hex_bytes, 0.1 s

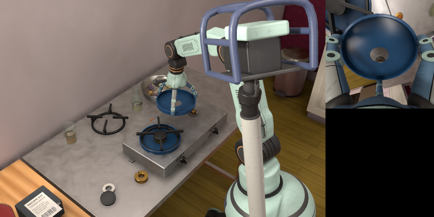R 45 967 1288, -1 100 0, 15 0 99, 142, tips 0 -91 141, 77 45 142, -80 45 141. Base. Camera 1137, -1 62 79, 100 1 0

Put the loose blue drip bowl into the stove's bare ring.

75F87F8758008008000007F3808802800800800800800800800800800
